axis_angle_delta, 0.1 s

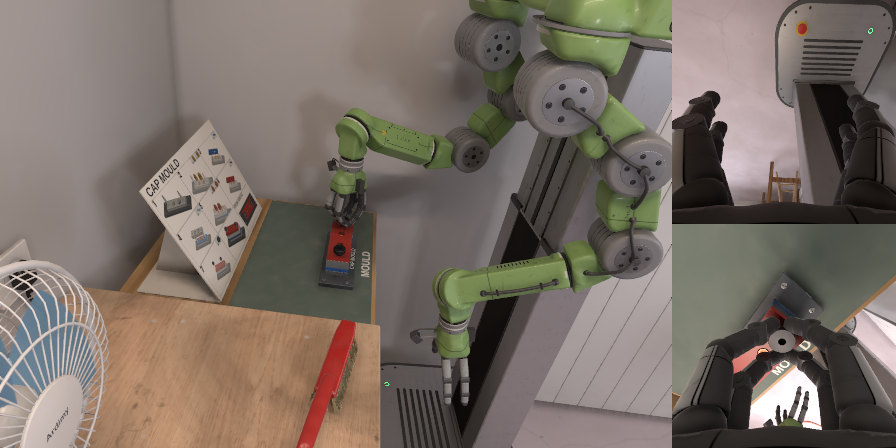R 356 -129 890, 0 0 -100, -81 -59 0, 3, tips 19 -11 146, 18 8 145, -18 4 145, -18 -4 145. L 98 190 695, -17 0 -99, 0 -100 0, 126, tips 18 74 147, 18 -74 147, -18 -74 147, -18 74 147. Base. Camera 438 908 1520, -5 -85 -53, -100 0 10

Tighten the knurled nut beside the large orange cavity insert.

right position: 0.1 -0.1 0.1; rotation: 0.00 0.00 -1.00 30.5; gripper: 0.0; thumb: -0.1 1.0 -0.4; index: 0.0 -1.4 -0.6; middle: 0.0 -1.2 -0.6; ring: 0.0 1.1 -0.6
left position: 0.0 0.0 0.0
base: 0.0 0.0 0.0
